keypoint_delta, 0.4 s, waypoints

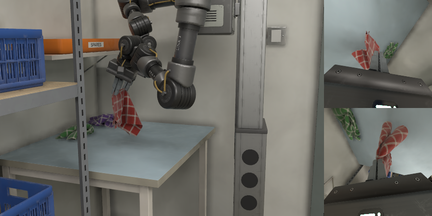R -159 206 1620, -45 89 -10, 88 42 -22, 2. L -190 206 1500, -35 88 31, -88 -43 22, 2. Base. Camera 1236, 0 18 98, 100 1 0

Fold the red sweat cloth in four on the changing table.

R500500500496498501504502499 L500500500496498500504502498
